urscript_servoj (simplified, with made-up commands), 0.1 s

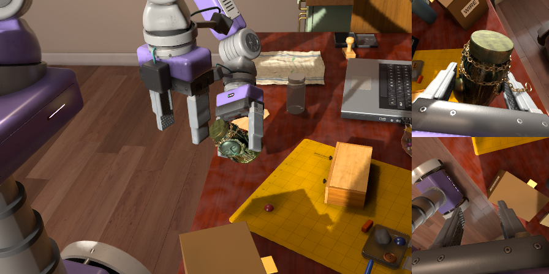R joints -43 45 -29 95 2 51 129, 464 -14 1020, 0 0 -100, 94 -35 0, 58. L joints 33 59 7 90 36 43 2, 491 186 845, 16 -74 -65, -83 25 -49, 77. Torso joints 281. Camera 693 -513 1362, -30 78 -55, 95 31 -8
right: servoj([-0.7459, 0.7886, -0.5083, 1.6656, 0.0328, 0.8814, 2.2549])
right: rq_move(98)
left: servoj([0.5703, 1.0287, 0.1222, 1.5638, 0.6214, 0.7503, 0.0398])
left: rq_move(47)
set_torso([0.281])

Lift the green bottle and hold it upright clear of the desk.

right: servoj([-0.7495, 0.8015, -0.5049, 1.6549, 0.0370, 0.8821, 2.2620])
left: servoj([0.6585, 1.0566, 0.1757, 1.5987, 0.7351, 0.7561, 0.0686])
left: rq_move(74)
